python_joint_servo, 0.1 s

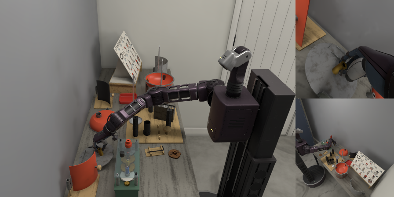R joints 75 19 -85 65 48 -62 57, 657 -59 61, -3 0 -100, 100 -4 -3, 7, tips 12 30 103, 24 54 106, 4 45 102, -8 35 47, -18 35 42. Torso joints 620. Base. Camera 493 937 983, -6 -85 -52, -100 6 3
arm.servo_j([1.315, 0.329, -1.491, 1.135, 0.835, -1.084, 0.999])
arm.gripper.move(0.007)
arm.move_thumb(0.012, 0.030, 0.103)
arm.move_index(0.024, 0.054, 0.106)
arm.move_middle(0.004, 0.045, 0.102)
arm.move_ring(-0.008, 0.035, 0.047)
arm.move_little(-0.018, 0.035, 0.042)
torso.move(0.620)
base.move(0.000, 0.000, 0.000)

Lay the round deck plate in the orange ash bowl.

arm.servo_j([1.324, 0.371, -1.493, 1.243, 0.749, -1.096, 1.083])
arm.gripper.move(0.000)
arm.move_thumb(0.017, 0.057, 0.090)
arm.move_index(0.016, 0.029, 0.095)
arm.move_middle(0.005, 0.036, 0.099)
arm.move_little(-0.018, 0.035, 0.043)
